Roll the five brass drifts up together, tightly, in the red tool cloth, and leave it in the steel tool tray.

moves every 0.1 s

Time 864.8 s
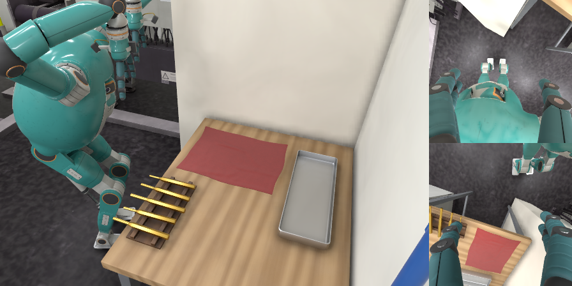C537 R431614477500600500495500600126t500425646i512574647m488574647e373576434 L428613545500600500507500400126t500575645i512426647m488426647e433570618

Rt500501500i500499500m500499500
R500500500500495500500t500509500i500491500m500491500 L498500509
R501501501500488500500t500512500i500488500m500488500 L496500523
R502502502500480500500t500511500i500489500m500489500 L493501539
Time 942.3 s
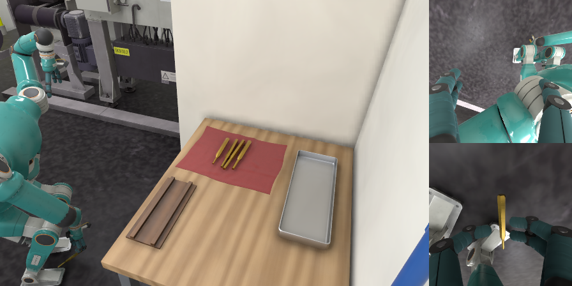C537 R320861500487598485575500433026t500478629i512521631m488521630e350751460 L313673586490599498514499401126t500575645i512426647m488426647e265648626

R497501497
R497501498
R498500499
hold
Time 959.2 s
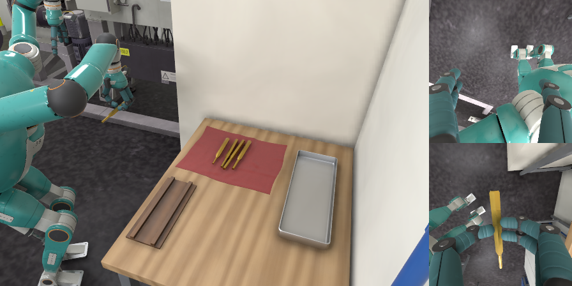C537 R417650497501600499593499462009t500482630i512508631m488508631e411598423 L342620575490599498514499401126t500575645i512426647m488426647e295592618

B557469500
B559468500
B560467500
B560467500
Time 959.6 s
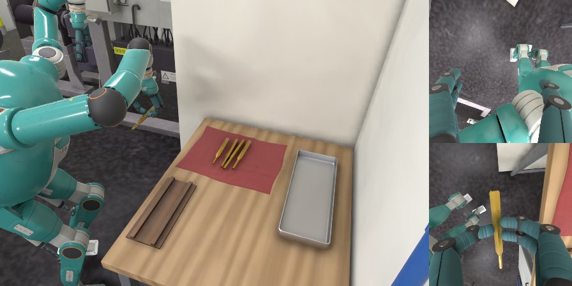C537 R445650487500600499593499462009t500482630i512508631m488508631e438598412 L370620564490599498514499401126t500575645i512426647m488426647e322592608

B559468500
B556470500
B553471500
B550473500
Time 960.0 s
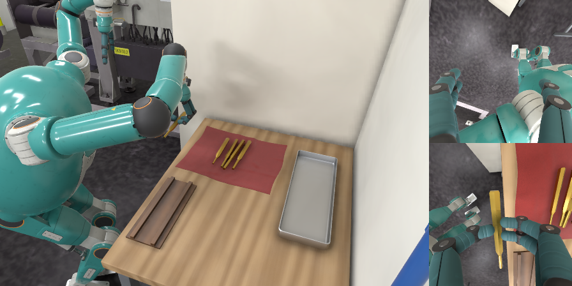C537 R472650476500600499593499462009t500482630i512508631m488508631e465598402 L397620554490599498514499401126t500575645i512426647m488426647e349592597

B544476500
B538479500
B532482500
B525486500
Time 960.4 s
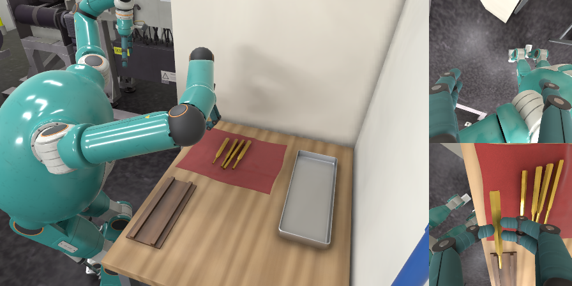C537 R490650470500600499593500462009t500483630i512508631m488508631e484599395 L414620547490599498514499401126t500575645i512426647m488426647e368592590

B518491500
B510495500
hold
hold
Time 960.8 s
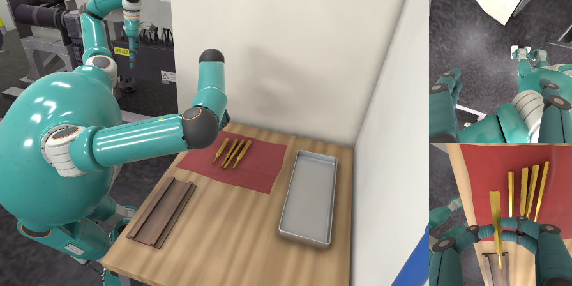C537 R497650467500600499593500462008t500483630i512508631m488508631e490599393 L421620545490599498514499401126t500575645i512426647m488426647e374592588

hold
hold
hold
R510506502
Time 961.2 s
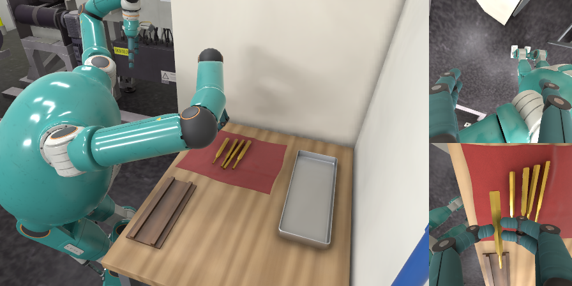C537 R496650467500600499593499462009t500483630i512508631m488508631e489599393 L421620545490599498514499401126t500575645i512426647m488426647e373592588

R519512505
R523516507
R524517508
R523518507501500500500
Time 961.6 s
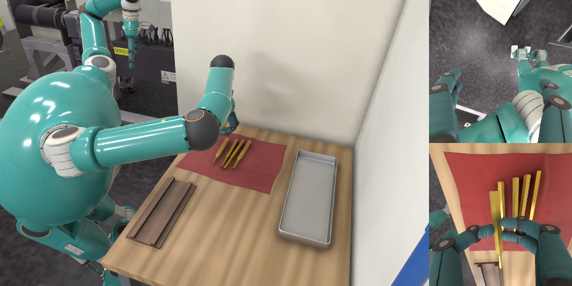C537 R506657470500600499593500462009t500483630i512508631m488508631e491603397 L421620545490599498514499401126t500575645i512426647m488426647e373592588

R521519505
R515520504
R509520503
R504517501
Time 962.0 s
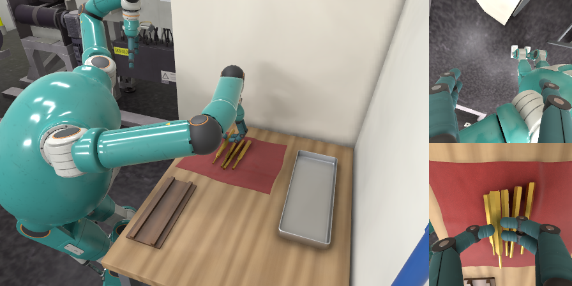C537 R513666472500600500593500462009t500483630i512508631m488508631e492609400 L421620545490599498514499401126t500575645i512426647m488426647e373592588

R501514500
R500507500
R500502500
hold
hold
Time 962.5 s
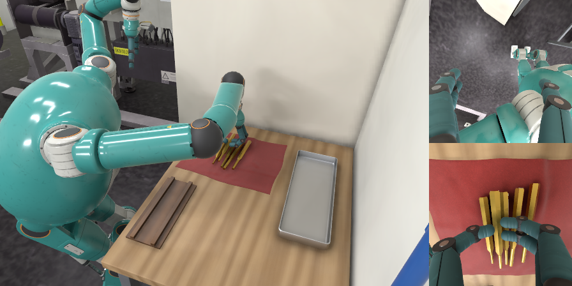C537 R513669472500600500593500462009t500483630i512508631m488508631e493611400 L421620545490599498514499401126t500575645i512426647m488426647e373592588

R499500500
R497501500
R496503501
R498504501
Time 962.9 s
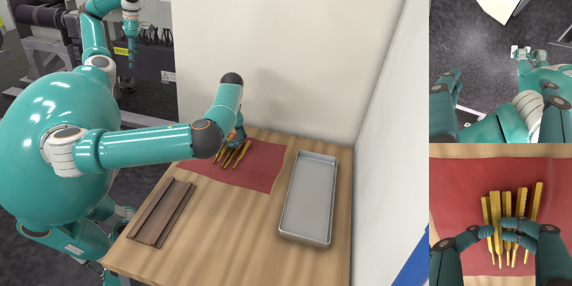C537 R512670472500600500593500462009t500483630i512508631m488508631e493611399 L421620545490599498514499401126t500575645i512426647m488426647e373592588

R500504500
R500504500
R500504500
R500504500
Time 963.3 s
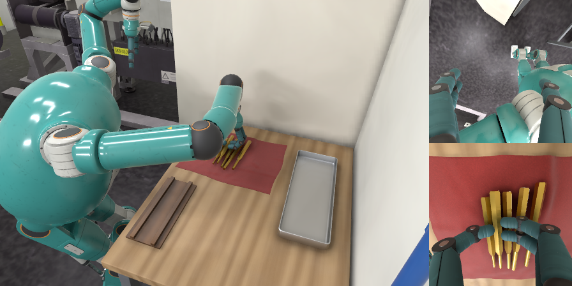C537 R512672472500600500593500462009t500482630i512508631m488508631e493612399 L421620545490599498514499401126t500575645i512426647m488426647e373592588

R500499500
hold
hold
hold
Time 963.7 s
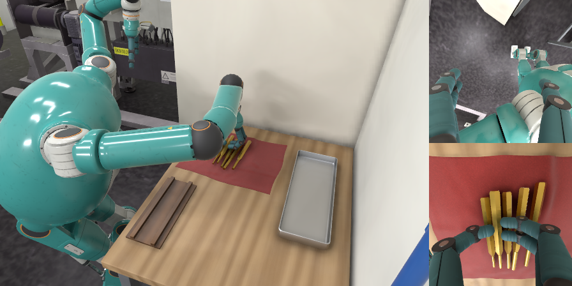C537 R512672472500600500593500462009t500482630i512508631m488508631e493612399 L421620545490599498514499401126t500575645i512426647m488426647e373592588

hold
hold
R500501500t500506497i500496498m500496498
Rt500501500i500499500m500499500
R500501500t500499500i500502500m500501500
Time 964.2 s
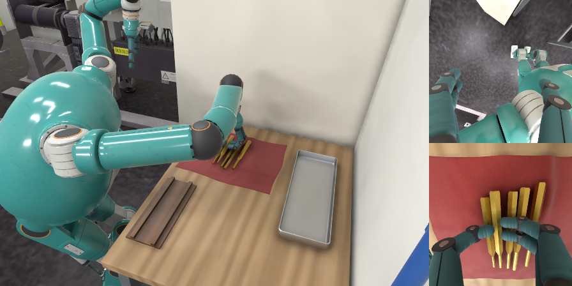C537 R512672472500600500593500462009t500482630i512508631m488508632e493612399 L421620545490599498514499401126t500575645i512426647m488426647e373592588

Rt500497500i500503500m500503500
Rt500495500i500505500m500505500
R500498500t500492501i500511500m500511500
R499488500t500492500m500510499
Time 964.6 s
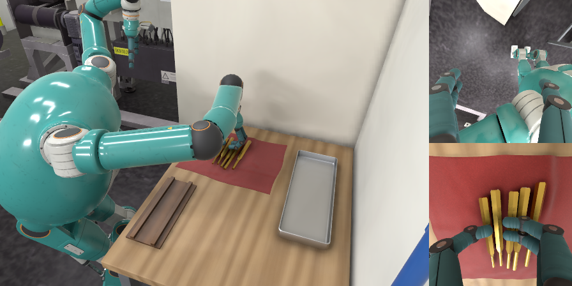C537 R512672472500600500593500462017t500478629i512513631m488513631e493612400 L421620545490599498514499401126t500575645i512426647m488426647e373592588

R501477499t500496500
R510473495t500502500
R519476489t500505500i500501499
R528485484
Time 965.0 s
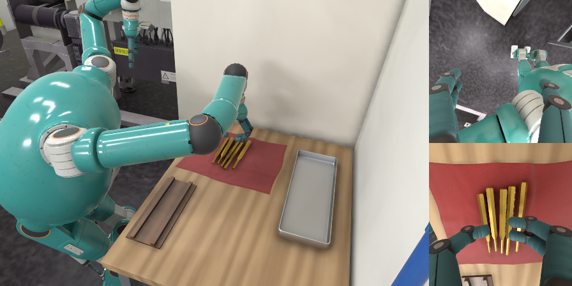C537 R515662471500600500593500462027t500476630i512520631m488520630e492607399 L421620545490599498514499401126t500575645i512426647m488426647e373592588

R535495481
R537500479
R537501479
R536500479
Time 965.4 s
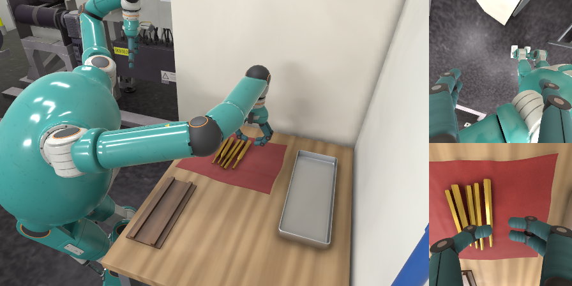C537 R532660461500600500593500462024t500479629i512520630m488520630e492608398 L421620545490599498514499401126t500575645i512426647m488426647e373592588

R534500480
R529500484
R522500489
R512500494
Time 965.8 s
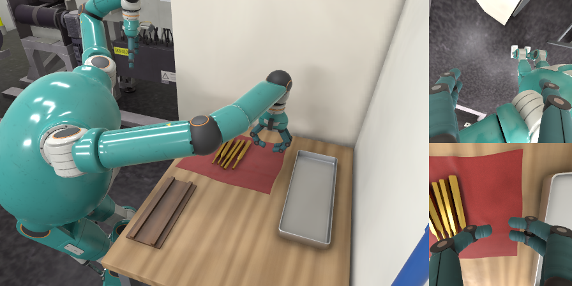C537 R544660454500600500593500462024t500479629i512520630m488520630e492609401 L421620545490599498514499401126t500575645i512426647m488426647e373592588

hold
hold
hold
hold
Rt500494506i500507506m500506506
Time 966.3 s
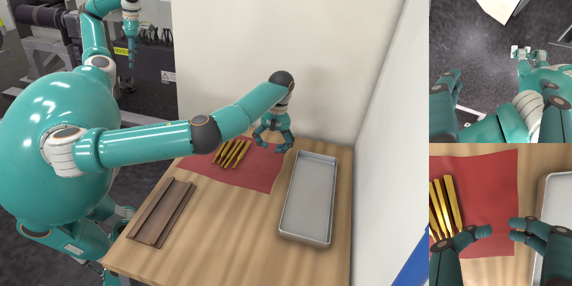C537 R546660453500600500593500462024t500479629i512520630m488520630e492609401 L421620545490599498514499401126t500575645i512426647m488426647e373592588

Rt500478515i500523515m500523515
Rt500463517i500542517m500542517
Rt500455510i500547510m500547510
Rt500465502m500533502
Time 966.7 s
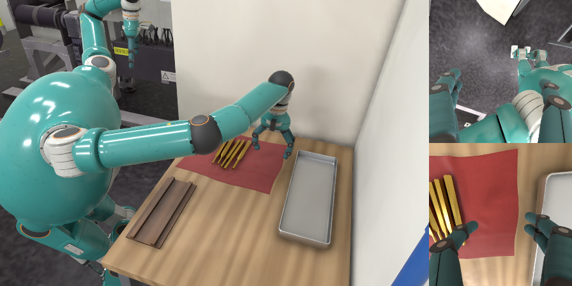C537 R546660453500600500593500462095t500446647i512557648m488557649e492609401 L421620545490599498514499401126t500575645i512426647m488426647e373592588

Rm500517498
hold
Rt500497499
Rt500503500i500500499m500500499
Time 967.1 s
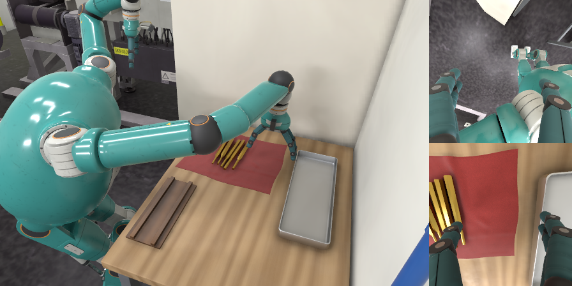C537 R546660453500600500593500462126t500426645i512573647m488574647e492609401 L421620545490599498514499401126t500575645i512426647m488426647e373592588

Rt500507502i500492502m500493502
Rt500523507i500482505m500482505
Rt500523506i500482505m500482505
Ri500482504m500482504
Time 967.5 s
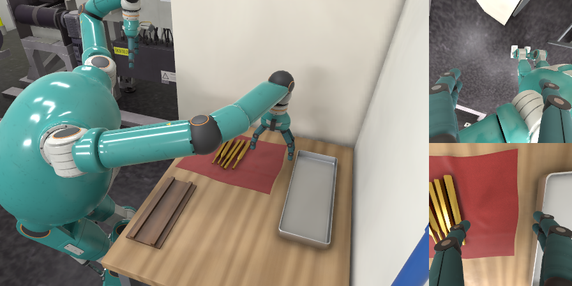C537 R546660453500600500593500462108t500438649i512563650m488564650e492609401 L421620545490599498514499401126t500575645i512426647m488426647e373592588

Rt500509501i500481502m500481502
Rt500506500i500485501m500484501
Rt500506500i500488500m500487500
Rt500506499i500491499m500490499
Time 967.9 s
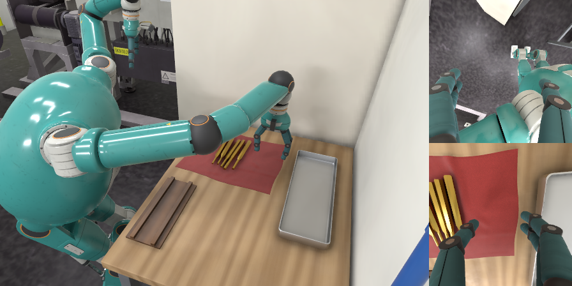C537 R546660453500600500593500462073t500453652i512543653m488543652e492609401 L421620545490599498514499401126t500575645i512426647m488426647e373592588

Rt500507499i500493499m500492499
Rt500508498i500494498m500493498
Rt500509498i500494498m500494498
Rt500509497i500495498m500495498
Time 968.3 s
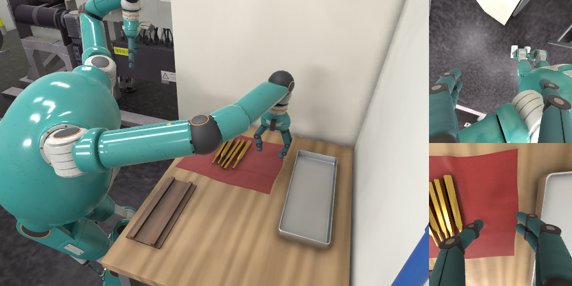C537 R546660453500600500593500462053t500463650i512533651m488532650e492609401 L421620545490599498514499401126t500575645i512426647m488426647e373592588

R500501500t500514495i500489496m500490496
R503509499t500510496i500492497m500492497
R507518497
R507522497i500498499
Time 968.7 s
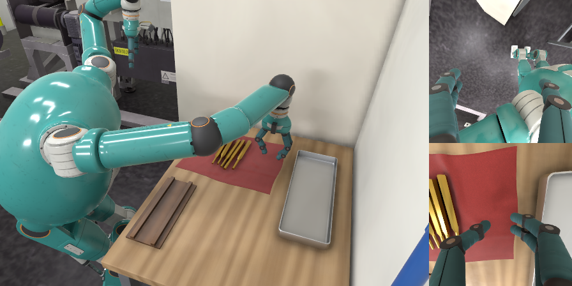C537 R547664453500600500593500462032t500475646i512524647m488524647e493611402 L421620545490599498514499401126t500575645i512426647m488426647e373592588

R505521498
R502516499
R501510500
R500504500
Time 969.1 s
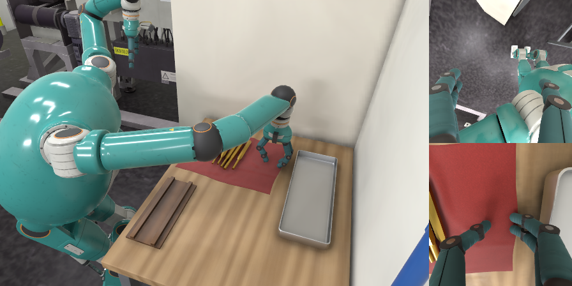C537 R549671452500600500593500462031t500475645i512523647m488523647e493615402 L421620545490599498514499401126t500575645i512426647m488426647e373592588

hold
R500501500
hold
R500501500t500504500i500496500m500495500
R500502500t500505500i500495500
